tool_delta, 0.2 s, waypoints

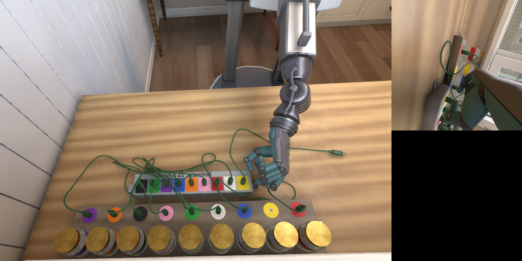R 110 524 207, -83 46 -32, 36 0 -93, 6, tips 18 29 104, 18 66 105, 6 35 82, -8 31 76, -18 32 67. Base. Camera 582, -4 83 56, 100 5 0

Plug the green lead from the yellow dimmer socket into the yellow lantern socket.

R492500475500501500501t500500500i500499500m500501503r500501501l500501503 B500500500
